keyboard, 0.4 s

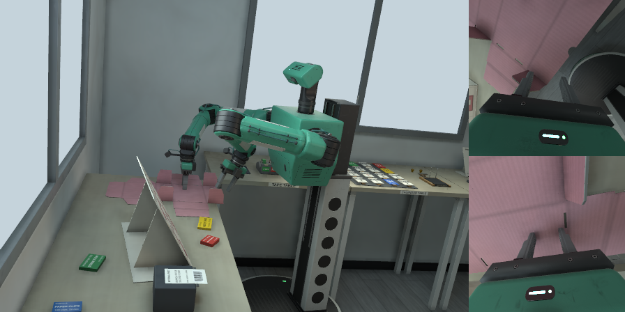R -154 722 2046, 0 100 0, -16 0 99, 48. L 29 673 1936, -38 92 -7, 78 36 51, 56. Base. Camera 737, 3 26 97, 99 -12 0

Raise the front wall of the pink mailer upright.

L> a5 f36 w6 k7 e14 j4 z5
